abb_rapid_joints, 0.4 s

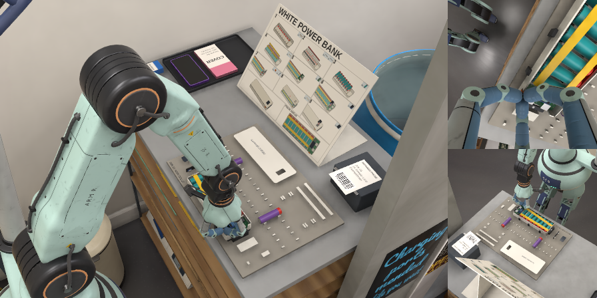R joints -5 17 132 1 20 3, 346 36 38, 5 2 -100, 100 2 5, 3, tips 0 -9 133, 9 6 134, -8 4 133. Torso joints 275. Base. Camera 40 -531 1062, 32 59 -74, 88 -48 0
MoveAbsJ [-5.0,17.2,132.3,0.6,19.6,3.0], vmax, fine, tool0;
g_MoveTo 2.8;
Set_thumb [0.0,-9.2,132.9];
Set_index [8.8,5.7,133.5];
Set_middle [-7.6,4.1,132.6];
Set_torso [274.7];
Set_base [0.0,0.0,0.0];

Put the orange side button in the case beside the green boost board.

MoveAbsJ [-5.0,17.5,132.4,0.6,19.3,3.1], vmax, fine, tool0;
g_MoveTo 0.0;
Set_thumb [0.0,-4.2,130.8];
Set_index [2.7,-0.3,128.5];
Set_middle [-2.3,2.0,128.9];
Set_base [-0.2,-0.1,0.0];
